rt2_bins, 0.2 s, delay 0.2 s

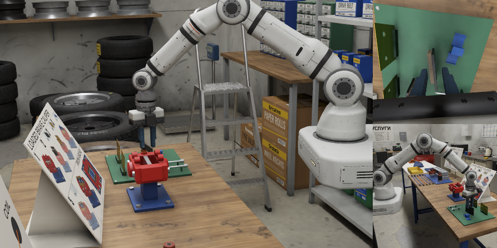R 664 -162 62, 1 0 -100, -91 -42 0, 28. Base. Camera 562 1529 589, -2 -96 -26, -100 3 -3

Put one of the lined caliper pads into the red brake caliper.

0 128 128 128 128 128 128 191 128 128 128
